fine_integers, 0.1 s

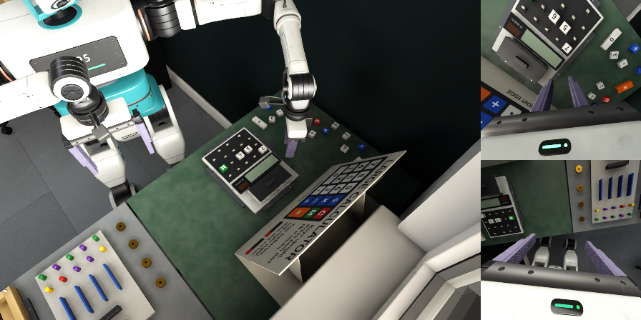R 372 8 254, 0 0 -100, 0 -100 0, 128. L 425 457 81, 0 -1 -100, -92 40 0, 38. Base. Camera 874 121 905, -49 19 -85, 41 91 -3
37239,773,25444,-31404,7,-4,12800,42476,45718,8095,17120,-26250,96,3831,0,0,0

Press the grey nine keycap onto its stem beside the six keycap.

37260,773,25432,-31412,7,3,12800,44068,52264,8095,20659,-23672,31,3831,-2,5,2
